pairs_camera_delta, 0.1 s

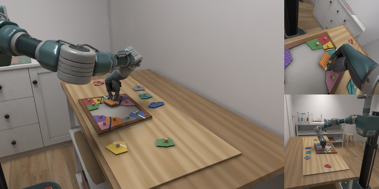R -130 14 1051, 1 93 37, -75 -23 61, 2, tips 15 34 125, 16 57 126, 7 43 69, -10 41 61, -21 40 56. Base. Camera 460, -1 -93 -38

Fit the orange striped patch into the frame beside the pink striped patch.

position x=+1 y=+2 z=+1 rotation rx=+0.2 ry=+1.0 rz=-0.2 grip=-2 thumb thumb_x=+1 thumb_y=+4 thumb_z=-1 index index_x=+0 index_y=-4 index_z=-2 middle middle_x=+0 middle_y=+0 middle_z=+0 ring ring_x=+0 ring_y=+0 ring_z=+0 little little_x=+0 little_y=-1 little_z=+0
